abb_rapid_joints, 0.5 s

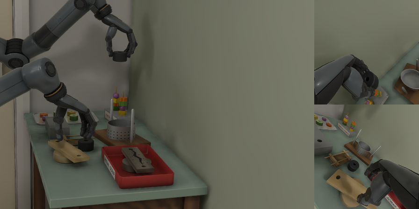R joints 30 61 -40 127 43 -69 41, 540 -146 878, 0 0 -100, 93 38 0, 59, tips 17 9 124, 27 84 125, 6 84 124, -16 84 121. L joints 63 23 -17 81 27 -99 29, 712 151 1078, 0 0 -100, -100 2 0, 42, tips 17 -16 124, 26 -75 125, 6 -73 124, -14 -67 121. Torso joints 586. Camera 475 -1632 1344, 20 95 -24, 98 -19 5
T_ROB_R: MoveAbsJ [30.2,61.1,-39.7,127.4,43.3,-68.7,41.4], vmax, fine, tool0;
T_ROB_R: g_MoveTo 58.9;
T_ROB_R: Set_thumb [17.0,9.1,123.7];
T_ROB_R: Set_index [27.0,84.4,124.8];
T_ROB_R: Set_middle [5.6,84.4,124.4];
T_ROB_R: Set_ring [-15.9,84.3,121.2];
T_ROB_L: MoveAbsJ [63.5,23.4,-17.0,81.3,26.8,-99.1,28.5], vmax, fine, tool0;
T_ROB_L: g_MoveTo 41.8;
T_ROB_L: Set_thumb [16.6,-15.6,123.7];
T_ROB_L: Set_index [26.1,-74.7,124.8];
T_ROB_L: Set_middle [5.6,-73.2,124.3];
T_ROB_L: Set_ring [-14.4,-67.1,121.1];
Set_torso [585.5];

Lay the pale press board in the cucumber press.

T_ROB_R: MoveAbsJ [27.7,60.8,-41.0,128.6,41.2,-67.0,41.3], vmax, fine, tool0;
T_ROB_R: g_MoveTo 59.1;
T_ROB_R: Set_thumb [17.1,9.2,123.7];
T_ROB_R: Set_index [27.4,84.6,124.8];
T_ROB_R: Set_middle [5.6,84.6,124.5];
T_ROB_R: Set_ring [-16.4,84.4,121.2];
T_ROB_L: MoveAbsJ [63.5,23.4,-16.9,81.4,26.8,-99.2,28.6], vmax, fine, tool0;
T_ROB_L: g_MoveTo 27.2;
T_ROB_L: Set_thumb [18.8,-36.4,119.7];
T_ROB_L: Set_index [25.1,-61.5,122.0];
T_ROB_L: Set_middle [5.6,-66.7,122.2];
T_ROB_L: Set_ring [-14.6,-67.1,121.1];
